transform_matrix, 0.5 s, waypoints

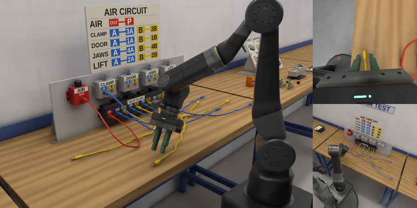R 350 259 56, -11 49 -87, 97 22 0, 26. Base. Camera -362 846 555, 73 -59 -34, -64 -77 -1
matrix: -0.196 0.975 -0.109 0.350 0.843 0.224 0.489 0.259 0.501 0.003 -0.865 0.056; gripper: 0.026
base: 0.000 0.000 0.000

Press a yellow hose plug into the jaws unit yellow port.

matrix: -0.206 0.972 -0.115 0.350 0.840 0.236 0.488 0.260 0.502 0.004 -0.865 0.054
